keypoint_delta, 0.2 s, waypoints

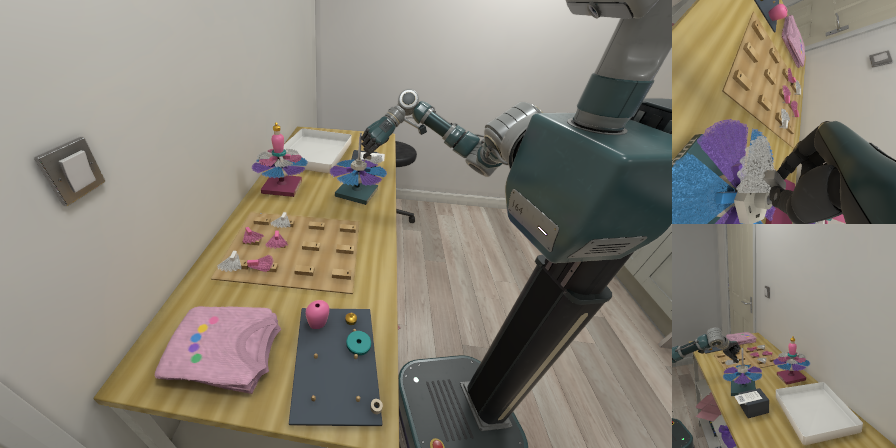R 123 458 1037, -48 85 22, -47 -4 -88, 0, tips 14 37 124, 16 58 125, 7 44 65, -10 42 59, -21 41 53. Base. Camera 634, 1 60 80, 100 -2 0

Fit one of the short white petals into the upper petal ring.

R498511507504500504503501504t500505499i500496499m500500500r500500500l501500500
